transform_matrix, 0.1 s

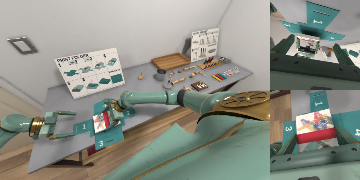R 409 -12 49, 13 73 -67, 99 -17 2, 104. L 470 151 79, -19 -77 -61, 97 -24 0, 110. Base. Camera 128 -41 581, 55 -35 -76, -54 -84 0
right matrix: 0.101 0.986 0.133 0.409 0.666 -0.166 0.727 -0.012 0.739 0.016 -0.673 0.049; gripper: 0.104
left matrix: 0.145 0.971 -0.189 0.470 0.588 -0.238 -0.773 0.151 -0.796 0.001 -0.605 0.079; gripper: 0.110
base: 0.000 0.000 0.000

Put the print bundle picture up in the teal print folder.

right matrix: 0.129 0.978 0.165 0.408 0.660 -0.209 0.721 0.000 0.740 0.016 -0.672 0.044; gripper: 0.095
left matrix: 0.145 0.971 -0.188 0.470 0.588 -0.238 -0.773 0.150 -0.796 0.001 -0.606 0.078
